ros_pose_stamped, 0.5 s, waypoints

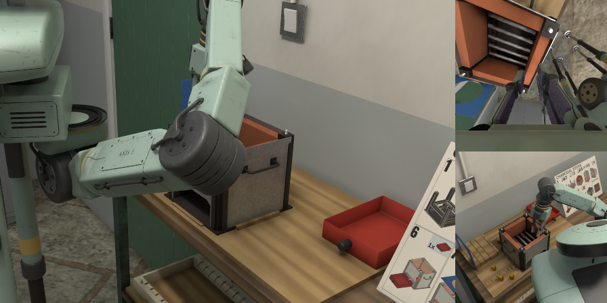R 487 75 253, -9 19 -98, -72 -69 -7, 24. Base. Camera 307 -939 600, 20 90 -39, 98 -21 4
pose: {position: {x: 0.4870, y: 0.0749, z: 0.2528}, orientation: {x: -0.917, y: 0.386, z: 0.078, w: 0.069}}
gripper: {position: 0.0240}
base: {forward: 0.0000, left: 0.0000, turn_left: 0.000}

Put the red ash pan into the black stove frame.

pose: {position: {x: 0.5433, y: 0.0372, z: 0.2438}, orientation: {x: -0.993, y: 0.092, z: 0.040, w: 0.069}}
base: {forward: 0.0000, left: 0.0001, turn_left: 0.000}
